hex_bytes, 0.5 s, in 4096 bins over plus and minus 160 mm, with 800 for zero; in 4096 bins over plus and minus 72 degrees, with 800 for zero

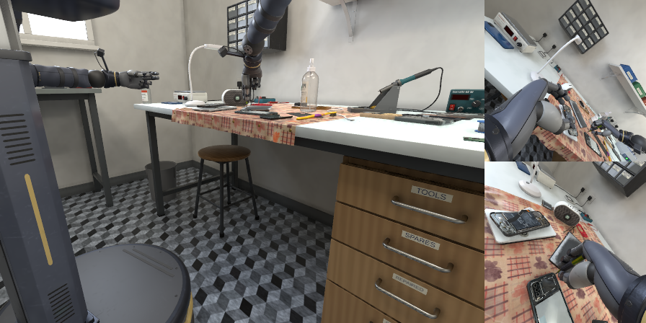R 19 38 1003, -1 99 17, 0 -17 99, 3, tips 15 38 124, 24 57 125, 6 55 125, -10 43 56, -22 41 51. L -383 -48 1109, 97 0 -24, -24 0 -97, 35, tips 15 -22 124, 24 -72 125, 6 -72 125, -10 -40 66, -22 -39 59. Base. Camera 856, 0 29 96, 100 0 0

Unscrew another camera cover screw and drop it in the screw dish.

7FE80280080480B7C9FFF7F57A882A80382A81180181D80E800800800800800800800800800800800800A3C800800800800800800800800800800800800800800800800800800
